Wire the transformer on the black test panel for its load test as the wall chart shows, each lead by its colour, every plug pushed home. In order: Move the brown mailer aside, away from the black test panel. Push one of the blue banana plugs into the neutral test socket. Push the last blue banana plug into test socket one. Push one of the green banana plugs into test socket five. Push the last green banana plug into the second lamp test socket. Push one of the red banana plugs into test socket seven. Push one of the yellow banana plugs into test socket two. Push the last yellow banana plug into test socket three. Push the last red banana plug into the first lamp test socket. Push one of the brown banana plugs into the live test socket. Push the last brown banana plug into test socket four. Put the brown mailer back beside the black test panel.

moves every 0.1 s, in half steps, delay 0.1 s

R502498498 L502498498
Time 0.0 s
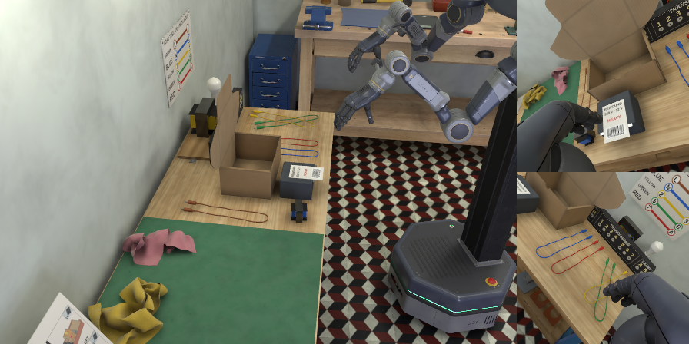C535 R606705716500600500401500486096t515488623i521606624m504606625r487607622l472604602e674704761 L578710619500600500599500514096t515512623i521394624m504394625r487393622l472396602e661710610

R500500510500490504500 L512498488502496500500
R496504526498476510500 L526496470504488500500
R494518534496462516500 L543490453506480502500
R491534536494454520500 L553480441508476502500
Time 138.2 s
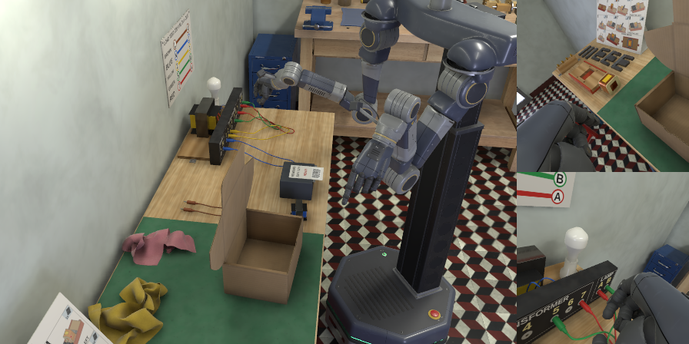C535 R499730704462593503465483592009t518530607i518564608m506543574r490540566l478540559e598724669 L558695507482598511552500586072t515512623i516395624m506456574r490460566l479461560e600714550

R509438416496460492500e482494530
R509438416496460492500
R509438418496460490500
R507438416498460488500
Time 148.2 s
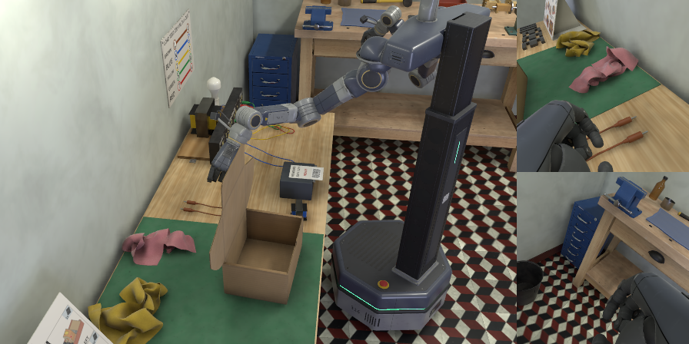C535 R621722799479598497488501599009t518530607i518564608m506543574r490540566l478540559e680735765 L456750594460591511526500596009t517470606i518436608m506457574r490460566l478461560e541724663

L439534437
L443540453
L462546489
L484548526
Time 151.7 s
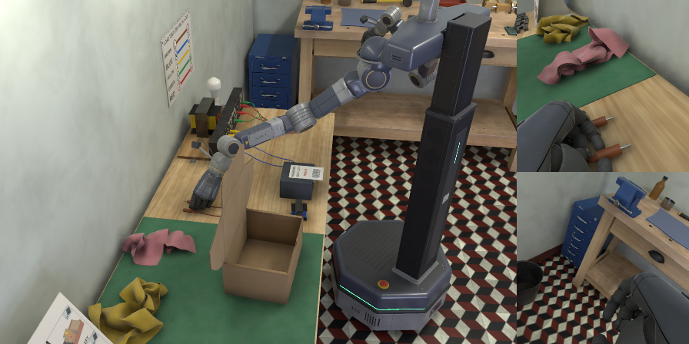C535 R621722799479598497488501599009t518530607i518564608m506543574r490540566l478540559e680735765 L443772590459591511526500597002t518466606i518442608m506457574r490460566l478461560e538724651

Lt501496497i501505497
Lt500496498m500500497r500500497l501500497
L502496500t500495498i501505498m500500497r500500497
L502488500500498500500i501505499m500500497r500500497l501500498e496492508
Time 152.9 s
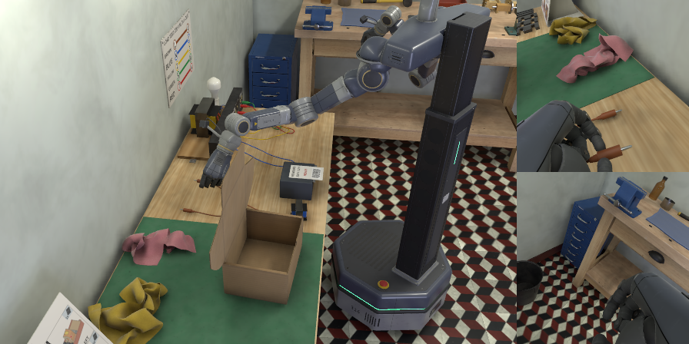C535 R621722799479598497489501599009t518530607i518564608m506543574r490540566l478540559e680735765 L453757602461591516523493597002t518466606i519443608m507456566r490458559l479460554e541724664

L579500559510498494500t501496498m500500498l500499498e553524551
L579502559510498496500t501495498i501505497m500500497r500499498e559526545
L577500563510496496500
L569500569510496494500t501494498i501506497
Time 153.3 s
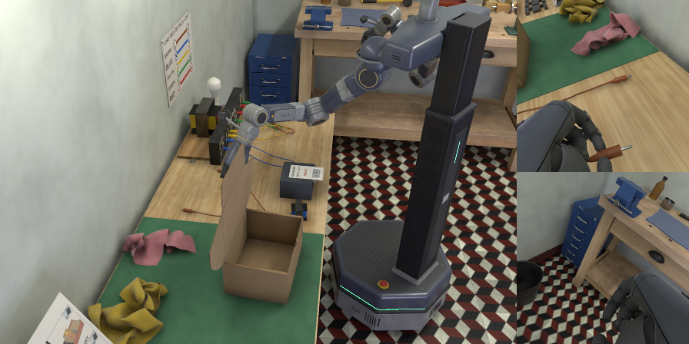C535 R621722799479598497488501599009t518530607i518564608m506543574r490540566l478540559e680735765 L472756617463590522520485597001t518465606i519443607m507456563r490457557l478458552e557731677

L553500579510498494500
L531502588510498496500
L513504590510498496500
L499506588510496496500t500495498i500505498l500500499
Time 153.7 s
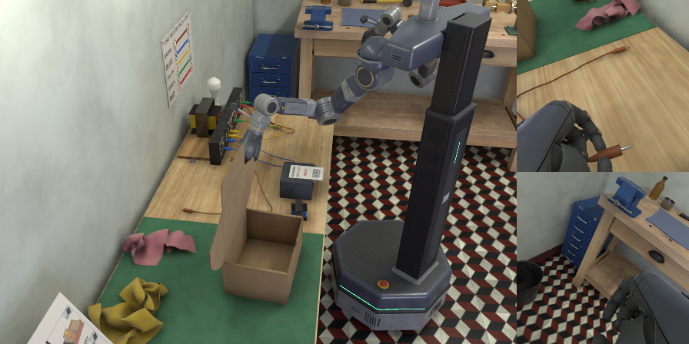C535 R621722799479598497488501599009t518530607i518564608m506543574r490540566l478540559e680735765 L479757634464589527518478596001t518465606i519443608m507456563r490457556l478458551e565733682

L493512578506498496500t500497499i500503499
L491522560t500498499m500500501r500500501l501500501
L491526542502500498500m500500502r500501502l501501502
L494524526m500500503
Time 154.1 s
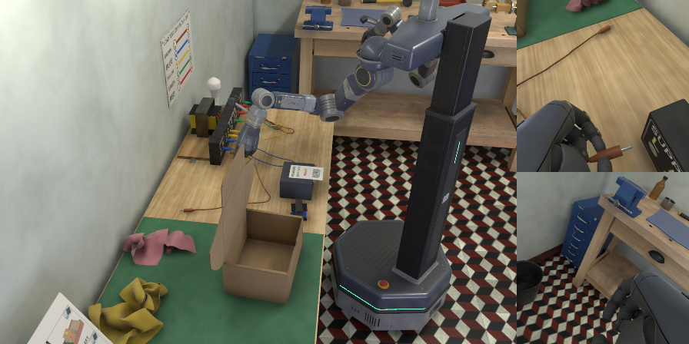C535 R621722799479598497488501599009t518530607i518564608m506543574r490540566l478540559e680735765 L478760650466589530516475595001t518466606i519443608m507456563r490457557l478458551e570732686

L496516514t501497499l500501502
hold
hold
hold
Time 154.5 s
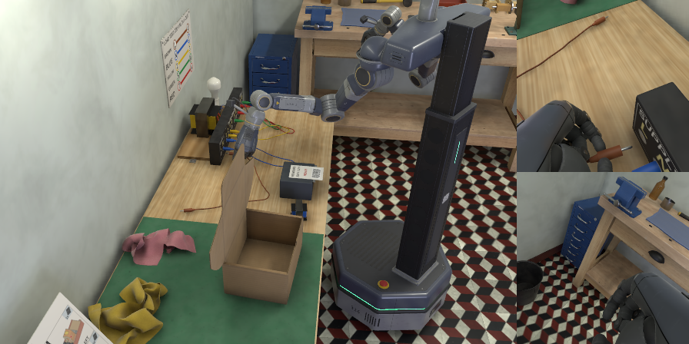C535 R621722799479598497488501599009t518530607i518564608m506543574r490540566l478540559e680735765 L477763653466589530516474595002t518466606i519443608m507456566r490458558l478460554e571733687

hold
L500500498
L500500496
L500500496
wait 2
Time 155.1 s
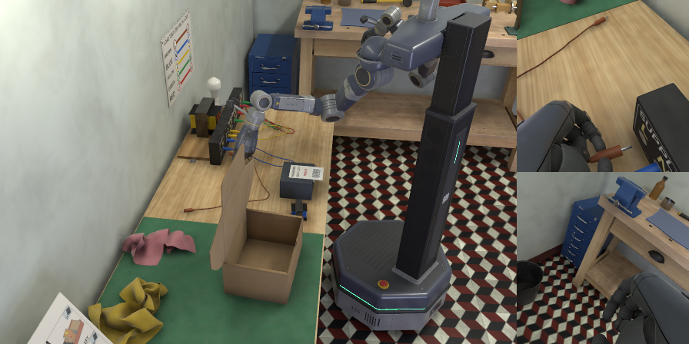C535 R621722799479598497488501599009t518530607i518564608m506543574r490540566l478540559e680735765 L476763652466589530516474595002t518466606i519443608m507456566r490458558l478460554e570733687

L492498500500494504500
L484498500502488504500
L484498500502490502500
L488500500
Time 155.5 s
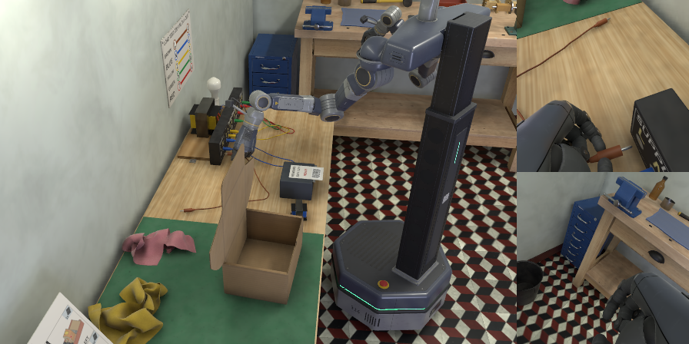C535 R621722799479598497488501599009t518530607i518564608m506543574r490540566l478540559e680735765 L475763652463588529512474596002t518466606i519443608m507456566r490458558l478460554e569732687

L488500500
L488498502
hold
hold
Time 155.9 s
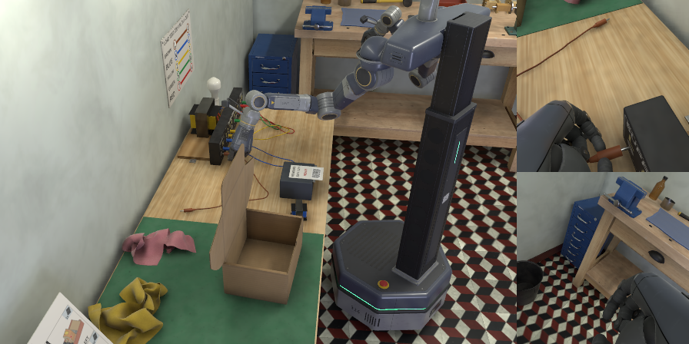C535 R621722799479598497488501599009t518530607i518564608m506543574r490540566l478540559e680735765 L471763653463588528511474596002t518466606i519443608m507456566r490458558l478460554e567730687

Lm500500501r500500501
hold
Lt501496498
L498500498t502491496i502508496
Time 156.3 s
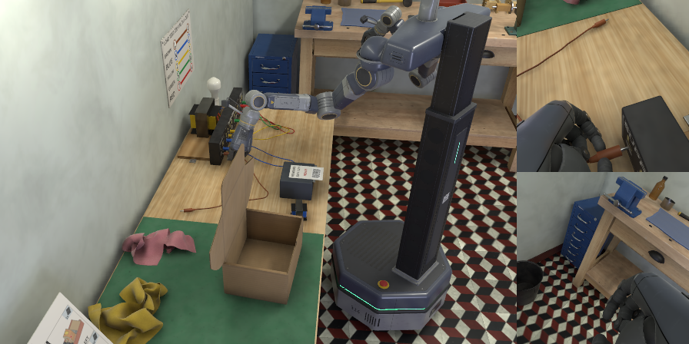C535 R621722799479598497488501599009t518530607i518564608m506543574r490540566l478540559e680735765 L471763653463588528511474596001t518466606i519443608m507456567r490458559l478460554e567730687

L496500500t502485493i502513492m500500499
L492498502t503480488i504518487m500500498r500499498l501499499
L486498504t503479487i503520485m500500497l501499498
L482498508t504477484i503523482r500499498
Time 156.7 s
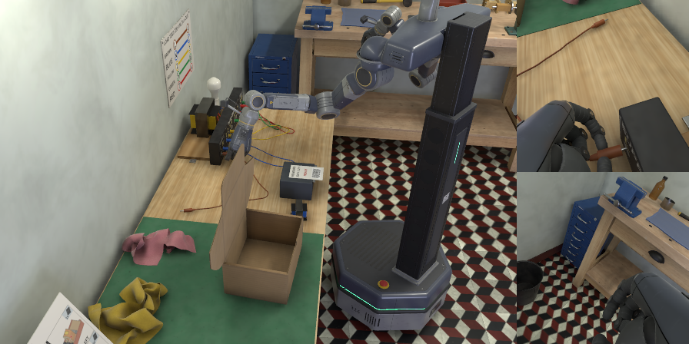C535 R621722799479598497488501599009t518530607i518564608m506543574r490540566l478540559e680735765 L470763653463588529510473596000t517464606i519443608m507456565r490458558l479459553e565730687

L482498510i505522483r500499498l500499498
L480498510m500499499
L478498510
L476496510e484486506
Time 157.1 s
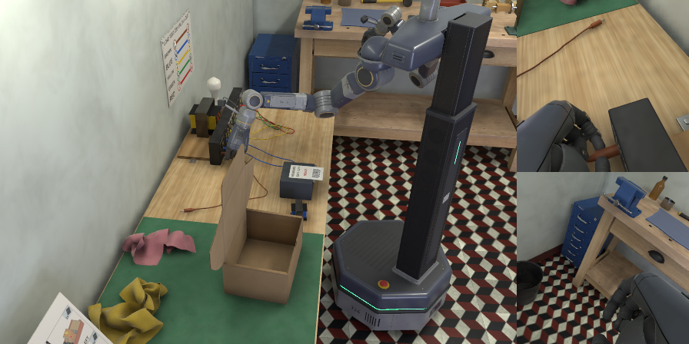C535 R621722799479598497488501599009t518530607i518564608m506543574r490540566l478540559e680735765 L468763654463589528510474596000t516463605i518443608m507455563r490457556l478458551e564729687

L474496512e486486508
L474498510
Lt506479486
hold
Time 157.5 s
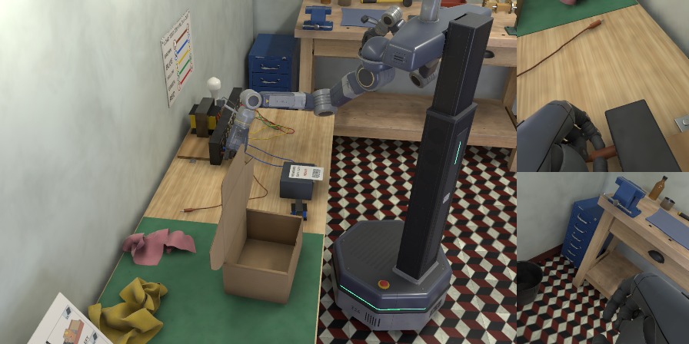C535 R622722799479598497488501599009t518530607i518564608m506543574r490540566l478540559e680735765 L468763654463589528509474596000t513463605i518443608m507455563r490457556l478458551e563728688

hold
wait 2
L490498502t504489494i503513493
L500500496t501500500i500501500
L500500496t500501500i500499500
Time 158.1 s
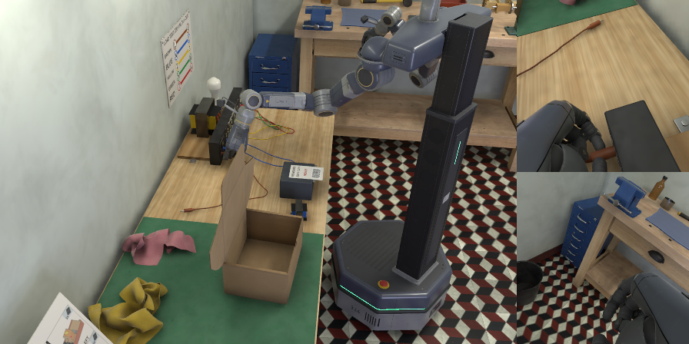C535 R621722799479598497489501599009t518530607i518564608m506543574r490540566l478540559e680735765 L468763654462588528510473596000t513463605i518443608m507455563r490457556l478458551e563728688

Lt500502501i500497500
Lt500504500i500497499
L502498496t501506500i499495499m500501503r500501502l500501501
L514480492t503507501m500502506r500500504l501502505
